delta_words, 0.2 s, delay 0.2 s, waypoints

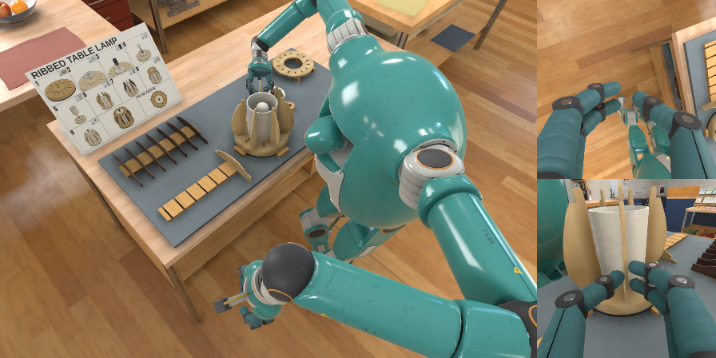R -12 833 980, 0 17 -98, -100 -2 0, 4, tips 0 -11 145, 12 10 147, -12 10 147. L -22 659 200, -25 96 14, -34 -22 91, 13, tips 0 16 146, 12 -15 147, -12 -14 147. Base. Camera 953, 2 81 59, 100 -2 0

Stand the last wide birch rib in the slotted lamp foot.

R left 52 up 5 away 18 tipaway 5 ccw 11 tipleft 21 open 7t500497500i500505500m500502500 L away 1t500500500i500500500m500500500 B500500500
